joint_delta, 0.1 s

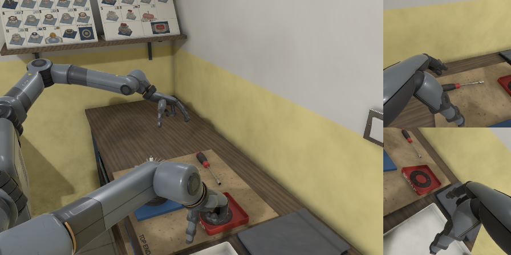R joints 111 114 -111 129 94 -46 16, 517 -339 185, 0 1 -100, 94 35 0, 71, tips 17 -13 122, 29 105 124, 6 43 74, -13 40 66. L joints 96 82 -93 104 101 -34 53, 666 196 220, 1 -52 -85, -100 -1 0, 96, tips 17 13 122, 29 -106 123, 6 -107 124, -13 -40 67. Torso joints 623. Base. Camera 223 -862 738, 40 81 -43, 89 -45 -2

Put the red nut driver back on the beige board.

R499496499497499502501501t500500500i500500500m500500500r500500500 L508512508510513484494500t500500500i500500501m500500500r500500500 B500500500
